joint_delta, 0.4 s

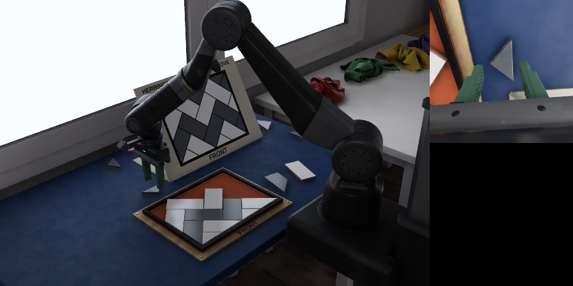R joints -30 55 76 0 49 -59, 577 229 44, 0 0 -100, 100 -1 0, 48. Torso joints 492. Base. Camera -539 1053 903, 63 -61 -47, -70 -72 -1

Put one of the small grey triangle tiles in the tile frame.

R500521502500477501500 B500500500
